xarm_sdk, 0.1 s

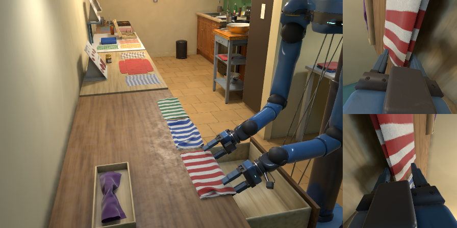R 589 35 806, 87 0 -50, 50 0 87, 60. L 588 279 805, 87 0 -50, -50 1 -87, 60. Base. Camera 972 1114 1540, -17 -89 -42, -98 20 -2
right.set_servo_cartesian([589.0, 35.3, 805.6, 120.0, -0.1, 90.0])
right.set_gripper_position(541)
left.set_servo_cartesian([588.1, 279.4, 804.9, -120.0, 0.4, -90.0])
left.set_gripper_position(541)
base.move(0.0, 0.0, 0.0)

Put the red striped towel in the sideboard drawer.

right.set_servo_cartesian([582.8, 34.5, 808.3, 120.0, -0.2, 90.0])
right.set_gripper_position(180)
left.set_servo_cartesian([581.9, 278.6, 808.6, -120.0, 0.4, -90.0])
left.set_gripper_position(179)
